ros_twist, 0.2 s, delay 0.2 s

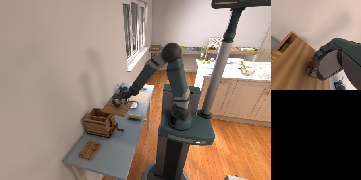R -39 -472 293, -10 -25 -96, -18 -95 26, 24, tips 15 27 124, 21 65 125, 4 66 125. Base. Camera 701 -83 908, -82 -25 -51, -27 96 -4

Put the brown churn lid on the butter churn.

twist: {linear: {x: -0.005, y: -0.099, z: -0.012}, angular: {x: 0.00, y: 0.00, z: 0.04}}
gripper: {position: 0.009}
thumb: {thumb_x: 0.000, thumb_y: 0.000, thumb_z: 0.000}
index: {index_x: 0.000, index_y: 0.000, index_z: 0.000}
middle: {middle_x: 0.000, middle_y: 0.000, middle_z: 0.000}
cmd_vel: {linear: {x: 0.000, y: 0.000}, angular: {z: 0.00}}
